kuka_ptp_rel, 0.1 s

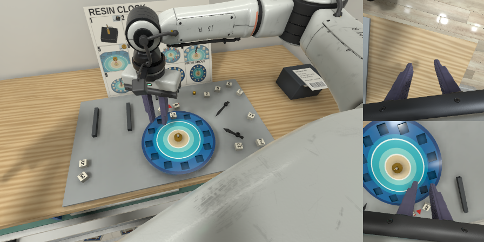R joints 91 38 -94 104 -90 87 -69, 448 -154 73, 0 0 -100, 71 70 0, 28. L joints 110 52 -110 89 -78 85 -142, 505 316 128, 0 0 -100, -5 100 0, 50. Torso joints 368. Base. Head -32 52. Camera 134 -40 480, 52 -33 -79, -53 -85 0

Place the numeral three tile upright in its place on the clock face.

R: PTP_REL {A1 -0.42, A2 -3.91, A3 -0.11, A4 -1.27, A5 -0.24, A6 -0.18, A7 13.87}
R: GRIP(31.9)
L: PTP_REL {A1 -0.16, A2 0.05, A3 -0.04, A4 0.07, A5 -0.11, A6 -0.19, A7 0.03}
SET_torso({t1 1.7})
